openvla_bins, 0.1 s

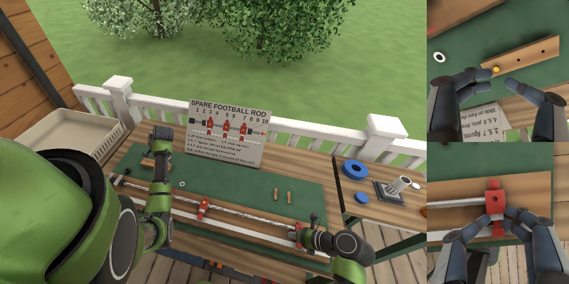R 330 364 725, 12 42 90, 96 18 -21, 19, tips 0 -20 145, 12 20 146, -12 11 147. L -252 91 950, 0 68 73, -75 -48 46, 18, tips 0 18 130, 12 -17 131, -12 -17 131. Base. Head 29 47. Camera 837, 0 -68 -73

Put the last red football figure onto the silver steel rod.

122 127 129 128 128 128 9 128 128 128 128 128 128 128 128 128 128 128 128 128 128 128 36 128 128 128 128 128 128 128 128 128 128 128 128 128 128
